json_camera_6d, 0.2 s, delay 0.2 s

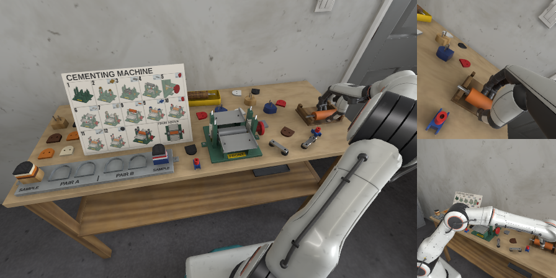R 524 -115 873, -3 56 83, -18 -82 55, 34, tips 22 37 176, 34 93 178, 9 93 178, -14 57 90, -30 56 81. Base. Head -10 46. Camera 589, 0 -70 -72
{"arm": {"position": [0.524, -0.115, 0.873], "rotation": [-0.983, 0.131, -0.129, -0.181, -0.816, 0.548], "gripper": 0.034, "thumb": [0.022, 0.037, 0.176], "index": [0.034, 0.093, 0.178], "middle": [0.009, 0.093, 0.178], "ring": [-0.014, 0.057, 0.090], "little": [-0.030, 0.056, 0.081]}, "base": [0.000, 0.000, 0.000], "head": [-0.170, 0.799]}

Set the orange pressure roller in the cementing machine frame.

{"arm": {"position": [0.525, -0.146, 0.842], "rotation": [-0.983, 0.131, -0.129, -0.181, -0.816, 0.548], "gripper": 0.019, "thumb": [0.024, 0.068, 0.167], "index": [0.031, 0.077, 0.173], "middle": [0.008, 0.079, 0.173], "ring": [-0.014, 0.058, 0.084], "little": [-0.030, 0.058, 0.076]}, "base": [0.000, 0.000, 0.000], "head": [-0.167, 0.799]}
